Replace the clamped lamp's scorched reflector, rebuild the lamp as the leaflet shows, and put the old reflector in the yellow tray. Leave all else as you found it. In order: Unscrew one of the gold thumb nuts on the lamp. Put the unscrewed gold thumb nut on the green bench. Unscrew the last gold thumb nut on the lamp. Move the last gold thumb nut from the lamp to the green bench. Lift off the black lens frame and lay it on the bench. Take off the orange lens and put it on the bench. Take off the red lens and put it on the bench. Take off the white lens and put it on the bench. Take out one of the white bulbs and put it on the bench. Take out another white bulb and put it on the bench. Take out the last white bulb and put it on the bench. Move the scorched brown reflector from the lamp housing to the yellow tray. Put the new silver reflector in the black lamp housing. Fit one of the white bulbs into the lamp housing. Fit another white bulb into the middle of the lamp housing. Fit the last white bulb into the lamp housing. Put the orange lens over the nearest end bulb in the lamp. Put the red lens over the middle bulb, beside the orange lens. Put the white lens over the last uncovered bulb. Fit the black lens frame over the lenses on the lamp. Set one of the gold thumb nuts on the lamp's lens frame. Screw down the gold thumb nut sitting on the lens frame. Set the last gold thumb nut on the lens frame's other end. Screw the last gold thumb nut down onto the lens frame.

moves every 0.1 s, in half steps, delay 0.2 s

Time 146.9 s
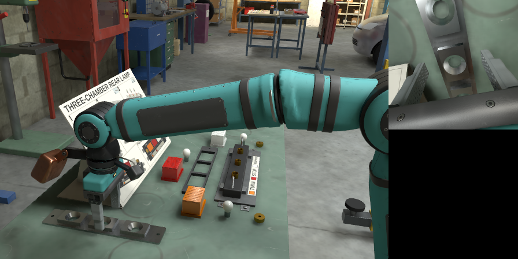C523 R455630418500600500478500402076

R504528498
R502516500
R502506500
hold
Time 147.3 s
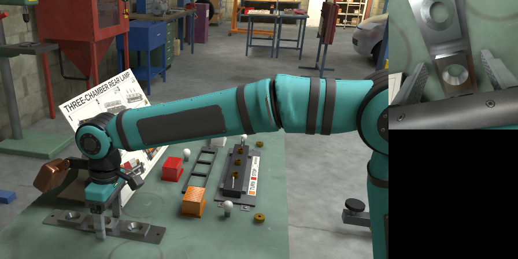C523 R456636418500600500478500402076

hold
R502498498500500500460
R502498498500500500460
R502498498500500500460
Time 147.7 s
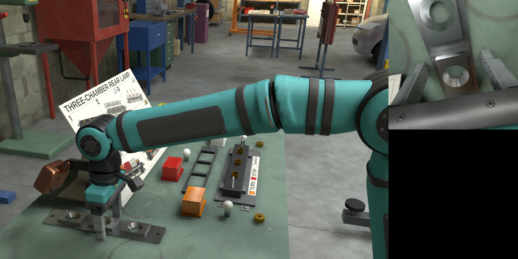C523 R456637418500600500478500402076

R502498498500500500460
R502498498500500500490
R502498498500500500490
R502498498500500500490
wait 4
R502482498
R502464498
R504428498
R508396497
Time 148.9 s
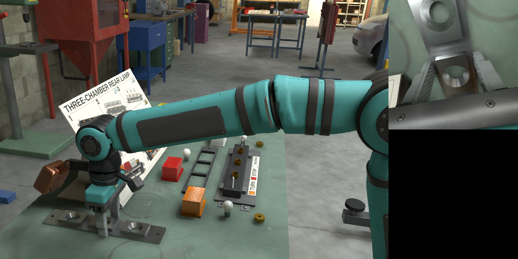C523 R456637418500600500478500402055

R518370495
R529356492
R545354489500502500500
R561358489500504500500
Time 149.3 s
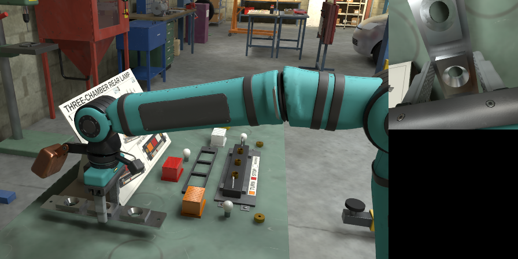C523 R456624418500600500478500402055

R581368488500506500500
R597380488500510500500
R615398491500514500500
R629414494500518500500
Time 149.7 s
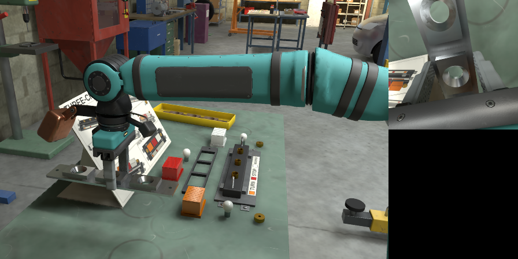C523 R465602416500600500476500403055

R638434503500524500500
R646450509500526500500
R649466518500530500500
R650480526500534498500
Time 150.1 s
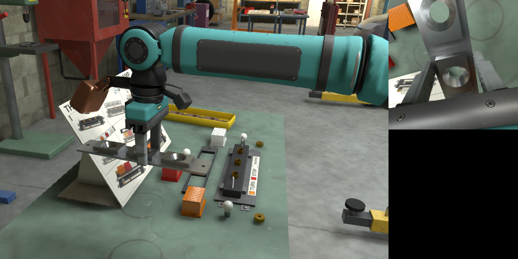C523 R483587416500600500467500405055

R650492536500538498500
R647502546502540498500
R644510557502542498500
R641518565502544498500
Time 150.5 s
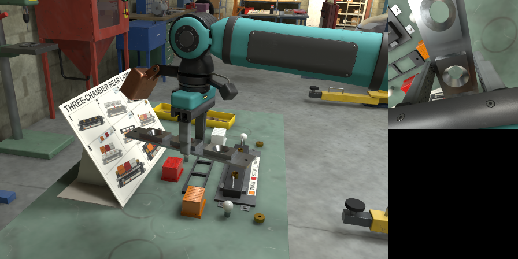C523 R507583419500600499451499413055

R635524575502548500500
R628532582502550500500
R619536592502552498500
R611540599502552498500
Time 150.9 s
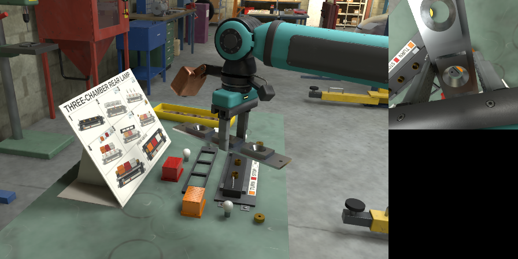C523 R529586429500600499432499427055

R598544606502552498500
R584546611502552498500
R567548618502552498500
R549550622500552498500
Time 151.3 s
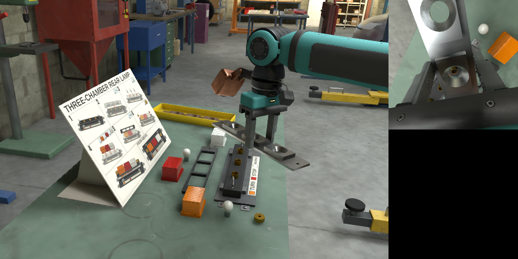C523 R547592443499600499414499449055

R522554624500554498500
R495556620502554498500
R463558609502554498500
R438560593502552500500
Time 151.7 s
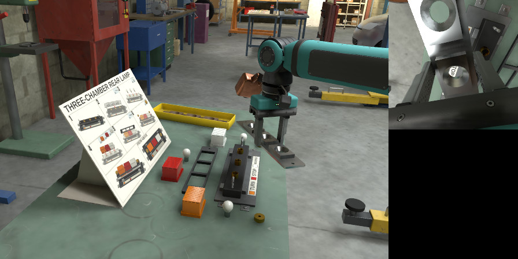C523 R555600461499600499403499476055

R422562572502550500500
R418564554502546500500
R435558533502536500500
R457550517500522500500
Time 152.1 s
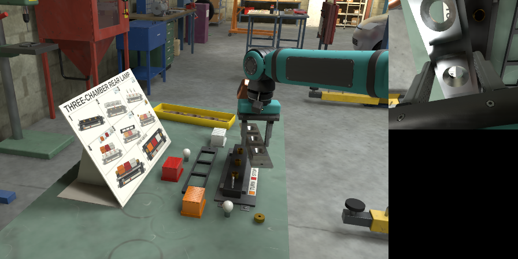C523 R549608476500600500400500502055

R479532506500512502500
R492518501
hold
hold
